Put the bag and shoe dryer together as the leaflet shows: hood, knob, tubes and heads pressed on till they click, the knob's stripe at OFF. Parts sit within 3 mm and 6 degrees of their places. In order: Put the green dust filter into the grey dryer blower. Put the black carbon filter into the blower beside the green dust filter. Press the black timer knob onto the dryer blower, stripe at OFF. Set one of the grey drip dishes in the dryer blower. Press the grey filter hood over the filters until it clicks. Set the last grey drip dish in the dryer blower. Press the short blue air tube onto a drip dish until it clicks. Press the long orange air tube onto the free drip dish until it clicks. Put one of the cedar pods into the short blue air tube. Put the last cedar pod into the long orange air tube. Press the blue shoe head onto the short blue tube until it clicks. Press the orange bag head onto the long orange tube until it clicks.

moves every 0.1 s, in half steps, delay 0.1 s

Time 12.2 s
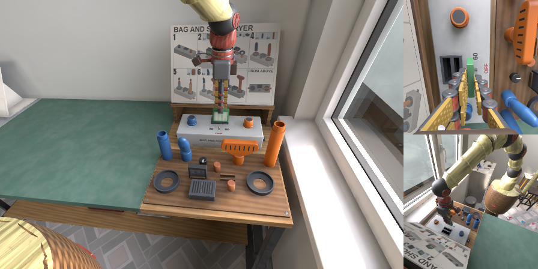C541 R513597399499600499488498401010e458474323

R497520524
R499510506
hold
hold
hold
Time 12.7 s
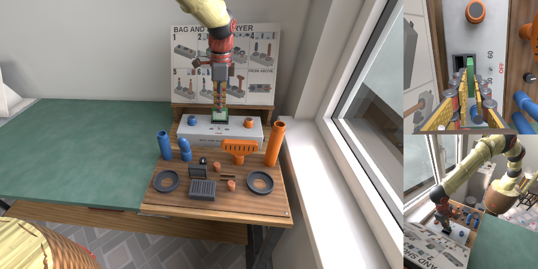C541 R512601404500600500488500401010e458481328

R498498498
hold
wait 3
R499496496
hold
hold
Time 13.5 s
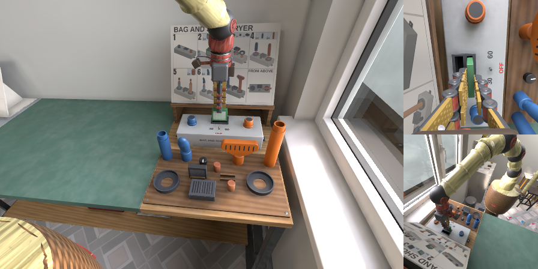C541 R512601404500600500488500401010e458481328

hold
R500498500500498500500
R500500500
R500502500500498500500
R500502500500498500500
R498502500
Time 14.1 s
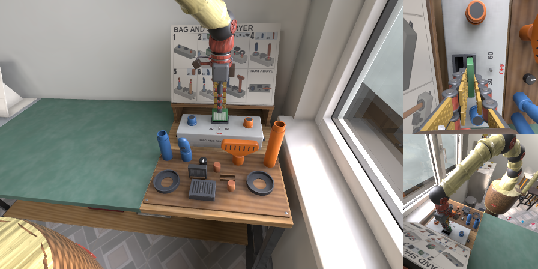C541 R513601404500600499489499401010e458481328

R498506498
R498508498
R498508498
R498508498
R498508498
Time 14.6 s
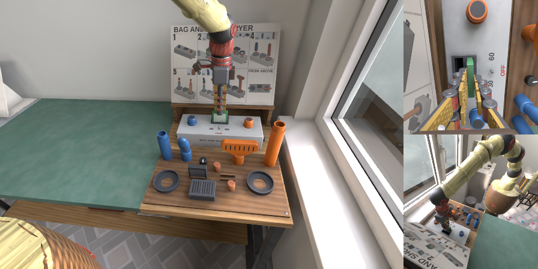C541 R513604404499600499490499401010e459483329

R498508498
R498508498
R498508498
R498510498
R498510498
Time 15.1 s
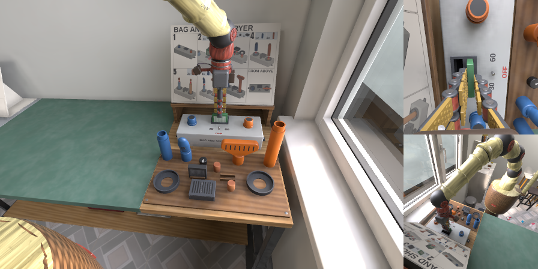C541 R513607404499600500490499401010e459484330

R498510498
R498508498
R498508498
R498508498
R498508498
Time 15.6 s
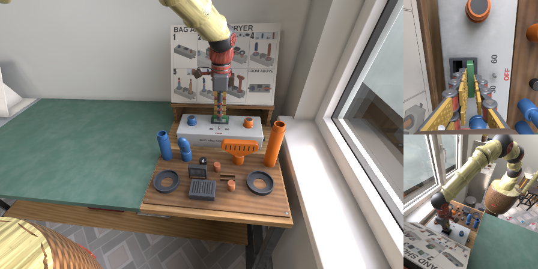C541 R513610404499600499490499401010e460486330

R498508498
R498508498
R498504498
hold
hold
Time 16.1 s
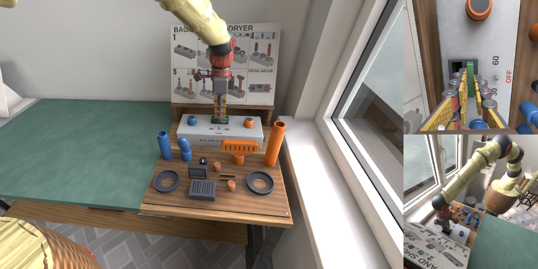C541 R513612404499600499490499401010e460487331

R498500498500500500511
hold
hold
hold
hold
hold
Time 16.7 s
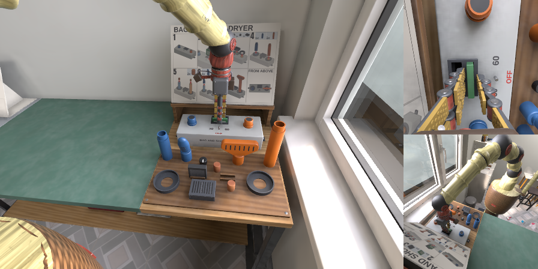C541 R513613404499600499490499401021e460488331

R498490498
R498478500
R497458495500498500540
R496434491500492500540
R489428471502478500540
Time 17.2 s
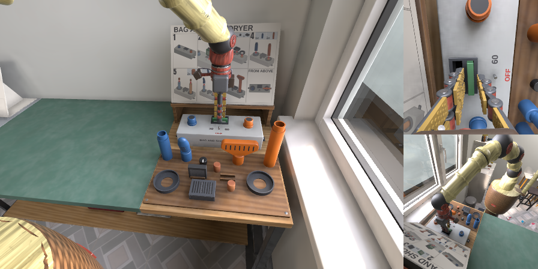C541 R513609404499600499490499400021e460485330

R480442447502458500540
R471462427500444500540
R468470422498438500540
R470474423498436500534
R470476423500436502500
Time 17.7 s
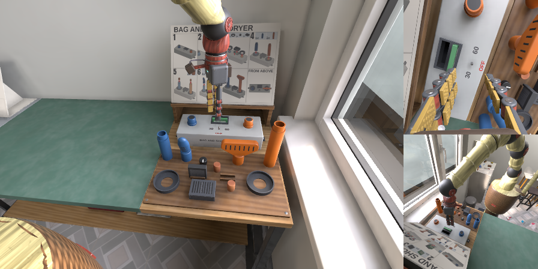C541 R508597391500600500527500404053e454469320

R468476422500436502500
R468474422500438502500
R469476421498438500500
R471476421498438500500
R470480423498436500500
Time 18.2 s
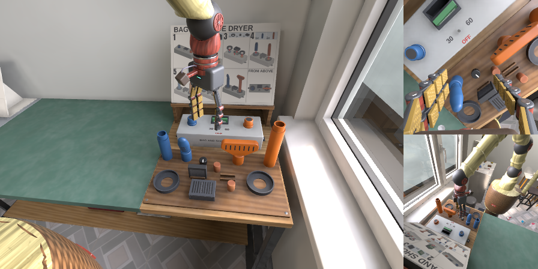C541 R500591372500600501574501433078e448456307

R470484423500436502500
R473510431500444502500
R478550445498456502500
R485580462498470500500
R490588476498482500500
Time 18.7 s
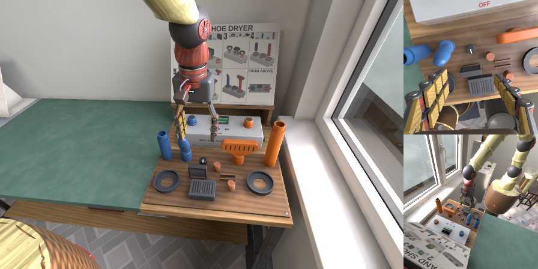C541 R493593354500600501597500477078e444450298

R493570484500490500500
R494546489500494500500
R496522491
R497506495500498498500
hold
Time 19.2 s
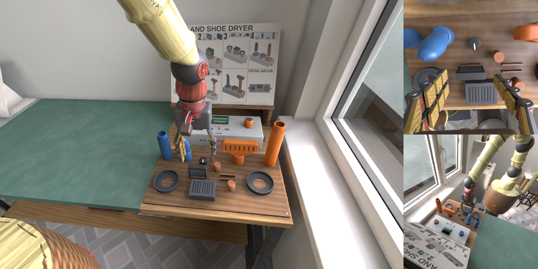C541 R492609351499600499599501488078e449457302

hold
hold
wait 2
R500498500
hold
hold
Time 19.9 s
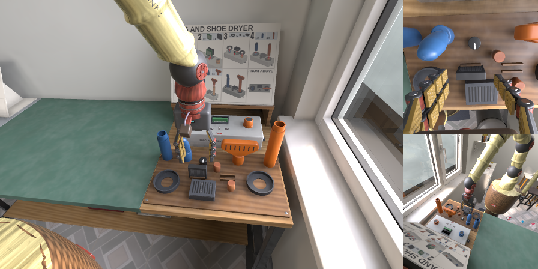C541 R492610351500600500599500488078e449457303

hold
R498504498
R498514498
R498530498
R498538498502500500500
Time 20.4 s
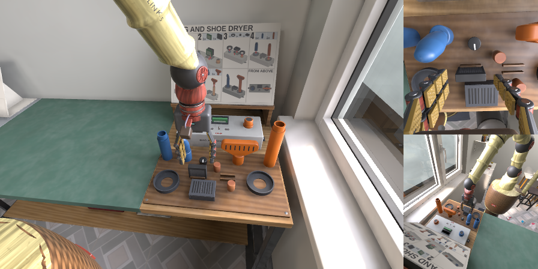C541 R492612351500600499599500488078e449458303

R498534498
R498522498500500500475
R498510498
R498504500
hold
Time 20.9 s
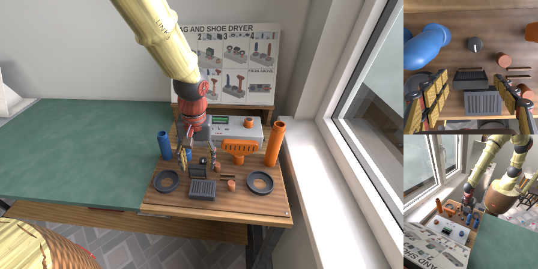C541 R492619351500600499599500488078e452463306

hold
hold
hold
hold
hold
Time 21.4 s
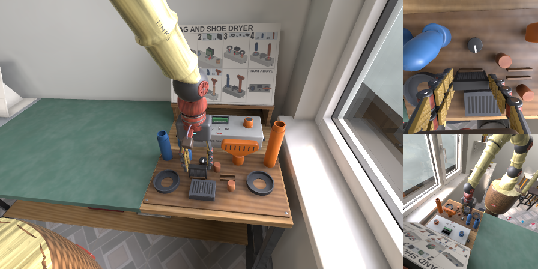C541 R492619351500600500599500488059e452463307

R498498498502500500493
R498498498502500500504
hold
hold
R498486498
